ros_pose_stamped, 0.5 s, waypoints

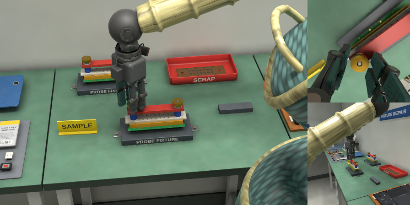R 710 -43 116, 0 0 -100, -100 -9 0, 37. Camera -243 524 963, 66 -44 -61, -57 -82 -3
pose: {position: {x: 0.7102, y: -0.0430, z: 0.1156}, orientation: {x: 0.739, y: -0.674, z: 0.001, w: 0.002}}
gripper: {position: 0.0368}

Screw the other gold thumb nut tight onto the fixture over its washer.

pose: {position: {x: 0.7096, y: -0.0433, z: 0.1150}, orientation: {x: 0.979, y: -0.202, z: -0.003, w: 0.002}}
